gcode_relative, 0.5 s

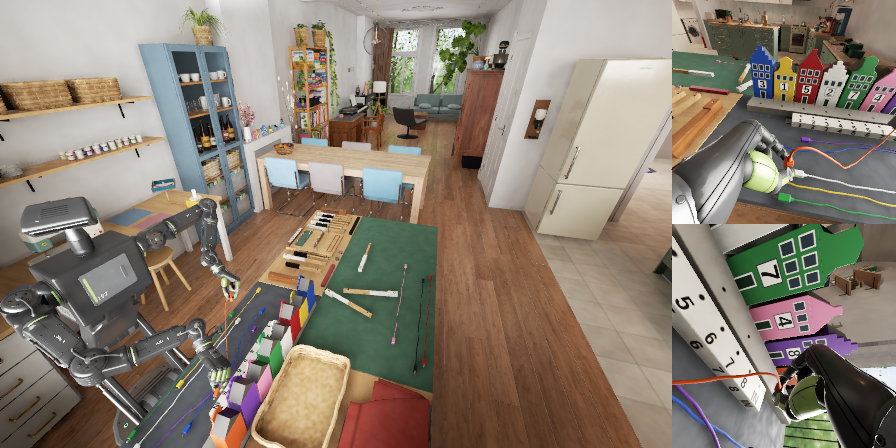R 622 -49 88, 23 -57 -79, 97 17 16, 2, tips 16 35 123, 16 58 124, 6 45 62, -10 43 56, -22 42 51. L 378 288 118, 32 -54 -78, -85 -53 2, 1, tips 15 -36 124, 15 -60 126, 7 -45 64, -10 -43 58, -22 -42 52. Base. Camera 1247 -374 1077, -37 78 -51, 91 42 -2

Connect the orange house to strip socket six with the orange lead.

T1 G91 G1 X-3.7 Y-41.3 Z2.9 A25.9 B-2.9 C-15.9 S0.2
T1 M100 (thumb) -1.2 1.3 0.0
T1 M100 (index) 0.1 0.4 0.9
T2 G91 G1 X30.1 Y-68.8 Z-5.5 A-0.2 B-0.4 C0.0 S0.0
